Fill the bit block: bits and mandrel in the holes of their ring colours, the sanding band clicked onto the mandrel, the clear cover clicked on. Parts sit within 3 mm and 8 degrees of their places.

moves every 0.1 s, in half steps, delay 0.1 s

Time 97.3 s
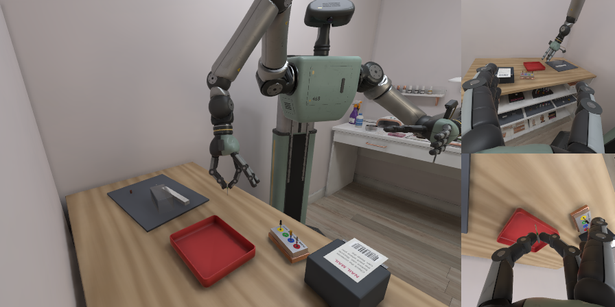C520 R498574404505594467599491490002t500489645i523589640m500509647r477581644e534444434 L636544417403507476475494597126t500576645i523426647m500426647r477426647e722557506

R589498444500476496500
R587500444500476498500e561518486
R583502444498476498500e582538476
R579506447498476498500e596556469
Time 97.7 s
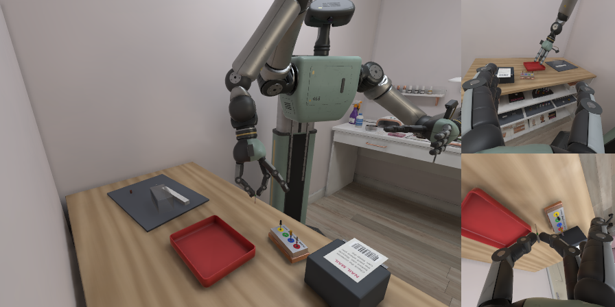C520 R518573391513594470599489508002t500489645i523589640m500509647r477581644e548446433 L636544417403507476475494597126t500576645i523426647m500426647r477426647e722557506

R572512453500478498500e578556475
R559516463500484496500e543540484
R536520477500490496500e519530486
R513520491e511528485
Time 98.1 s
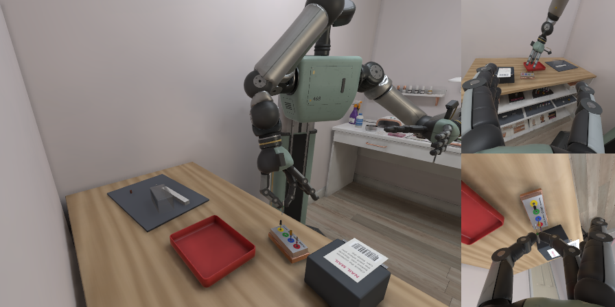C520 R534576380518594472596488524002t500489645i523589640m500509647r477581644e564456428 L636544416403507476475494597126t500576645i523426647m500426647r477426647e722557507

R500518500e511526487
R498512500498500500500e511522489
Re509514493
R498500502
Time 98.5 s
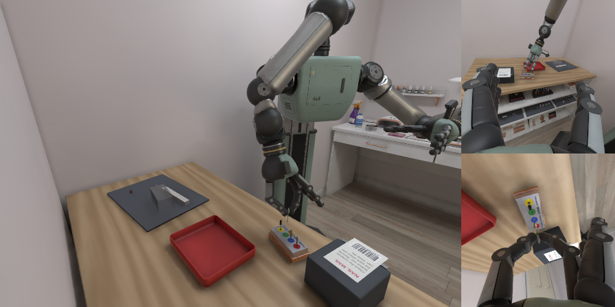C520 R536580378520594472596487526002t500489645i523589640m500509647r477581644e566461425 L636544417403507476475494597126t500576645i523426647m500426647r477426647e722557507

hold
hold
hold
hold
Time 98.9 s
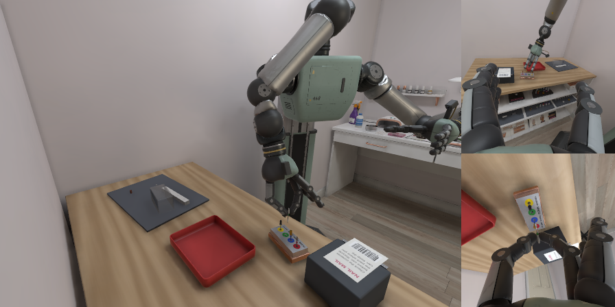C520 R536580379520594472596488526002t500489645i523589640m500509647r477581644e567461425 L636544417403507476475494597126t500576645i523426647m500426647r477426647e722557507

hold
R496498502
hold
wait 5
R498512502
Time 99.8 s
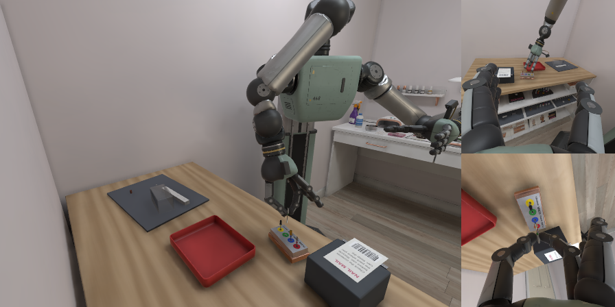C520 R536580379520594472596488526002t500489645i523589640m500509647r477581644e567461425 L636544417403507476475494597126t500576645i523426647m500426647r477426647e722557507

R498526504
R498532504e509536485
R498532502e519546484
R498524502
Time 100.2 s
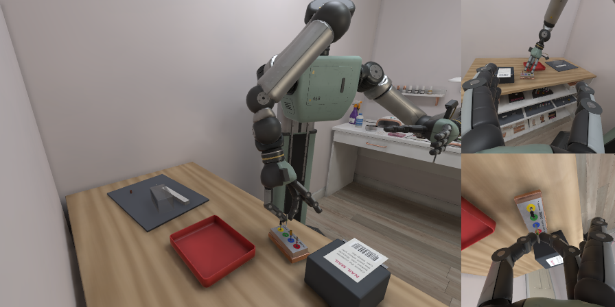C520 R536586379520594472596488526002t500489645i523589640m500509647r477581644e567465423 L636544417403507476475494597126t500576645i523426647m500426647r477426647e722557507

R498514502
R498506502500500500500
hold
hold
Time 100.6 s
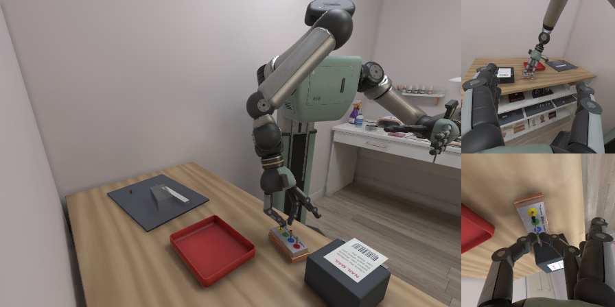C520 R536589379520594472596488526002t500489645i523589640m500509647r477581644e568470421 L636544417403507476475494597126t500576645i523426647m500426647r477426647e722557507

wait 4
R500502502
R500506502
R500508502
R500508502
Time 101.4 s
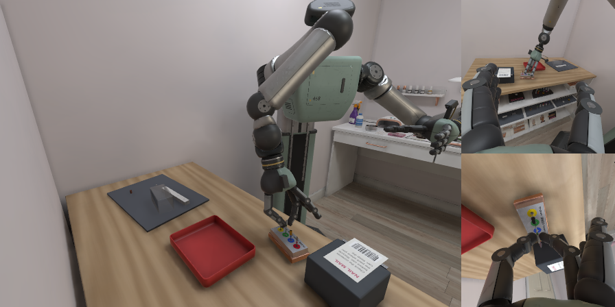C520 R536589379520594472596488526002t500489645i523589640m500509647r477581644e568471421 L636544417403507476475494597126t500576645i523426647m500426647r477426647e722557507

R498508502
R498508502
R498508502
R498506502
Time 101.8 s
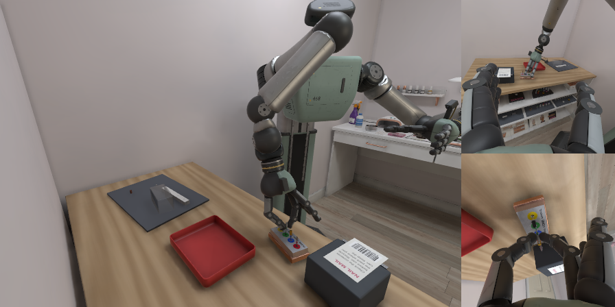C520 R536591379520594472596488526002t500489645i523589640m500509647r477581644e568472421 L636544417403507476475494597126t500576645i523426647m500426647r477426647e722557507

R498506500
R500504500
R500502502
hold
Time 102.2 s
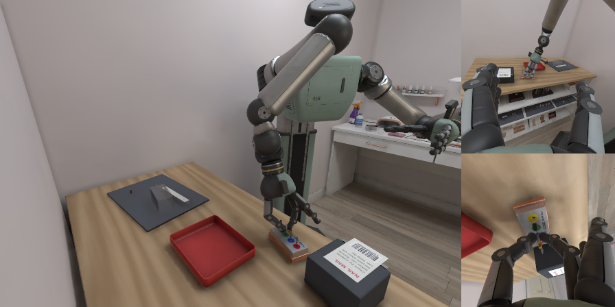C520 R536593379520594472596488526002t500489645i523589640m500509647r477581644e568473420 L636544417403507476475494597126t500576645i523426647m500426647r477426647e722557507

hold
hold
Rt500503499m500495498
Rt500501500m500499500
Rt500499500m500501500
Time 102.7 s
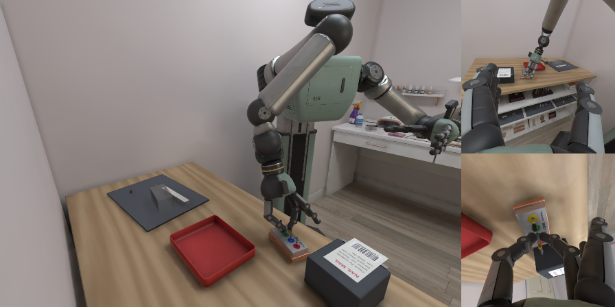C520 R536593379520594472596488526002t500489645i523589640m500509647r477581644e568473420 L636544417403507476475494597126t500576645i523426647m500426647r477426647e722557507

hold
Rt500499500m500501500
Rt500498500
Rt500494499i500501499m500505499r500501499
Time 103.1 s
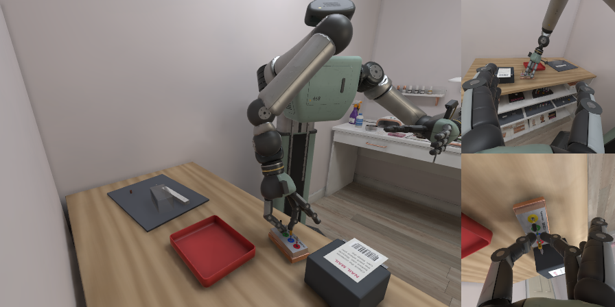C520 R536593379520594472596488526005t500488645i523589640m500511647r477581644e568473420 L636544417403507476475494597126t500576645i523426647m500426647r477426647e722557507

Ri500507495r500511493
Rt500496500i500508494m500504500r500513492
Ri500508494r500513491
R498494502i500505496r500512491
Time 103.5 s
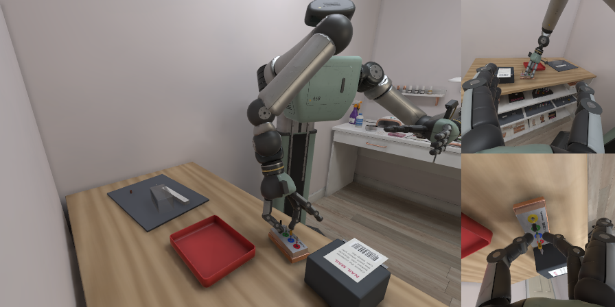C520 R536593379520594472596488526014t500483645i523595636m500515646r477591638e568473420 L636544417403507476475494597126t500576645i523426647m500426647r477426647e722557507

R498484502r500509493
R498468502i500504496r500506495
R500452502502504500500i500504496
R487444509504510500500r500501499
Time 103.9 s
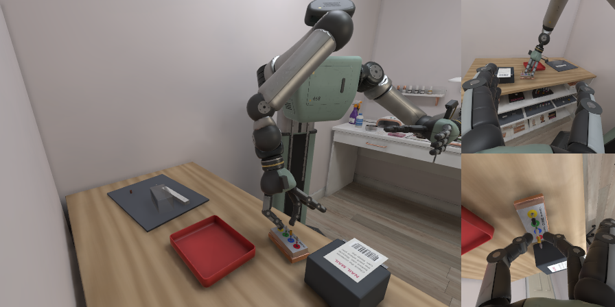C520 R536588379519594472596488526016t500482645i523598633m500516647r477601630e568471421 L636544417403507476475494597126t500576645i523426647m500426647r477426647e722557507

R462442522504514500500r500503497
R437452534506518499500
R419468541508522499500
R410480546508524499500
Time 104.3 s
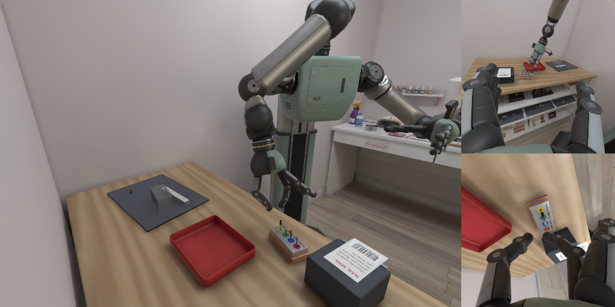C520 R526577384516595473598487514016t500482645i523598633m500516647r477600631e567463424 L636544417403507476475494597126t500576645i523426647m500426647r477426647e722557507

R408488549506522501500
R406492551506522501500
R408494551508522499500e433494494
R406496551508524499500e429498494
